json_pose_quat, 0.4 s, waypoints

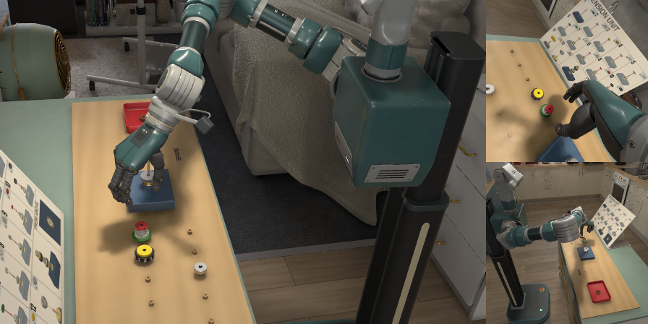R 526 70 116, 0 0 -100, 82 58 0, 54, tips 15 12 124, 23 81 125, 6 82 125, -10 41 66, -22 39 59. Base. Camera 504 1054 894, -14 -80 -58, -99 13 7
{"arm": {"position": [0.526, 0.070, 0.116], "rotation": [0.001, 0.459, 0.888, -0.003], "gripper": 0.054, "thumb": [0.015, 0.012, 0.124], "index": [0.023, 0.081, 0.125], "middle": [0.006, 0.082, 0.125], "ring": [-0.010, 0.041, 0.066], "little": [-0.022, 0.039, 0.059]}, "base": [0.000, 0.000, 0.000]}

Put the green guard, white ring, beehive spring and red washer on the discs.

{"arm": {"position": [0.527, 0.090, 0.072], "rotation": [0.002, 0.461, 0.887, -0.002], "gripper": 0.050, "thumb": [0.015, 0.015, 0.124], "index": [0.023, 0.080, 0.125], "middle": [0.006, 0.080, 0.125], "ring": [-0.010, 0.040, 0.065], "little": [-0.022, 0.039, 0.060]}}
